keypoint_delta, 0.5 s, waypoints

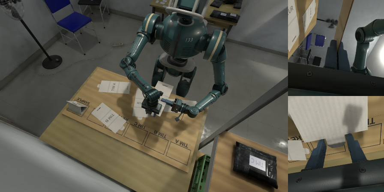R 41 861 395, -1 100 -3, 91 0 -42, 42. L 125 873 497, -91 0 42, 0 -100 -1, 1. Base. Camera 1050, 0 85 52, 100 0 0

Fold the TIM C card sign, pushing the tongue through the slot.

R492491500467504522548497480 L500500499500504501500495501 B500500500
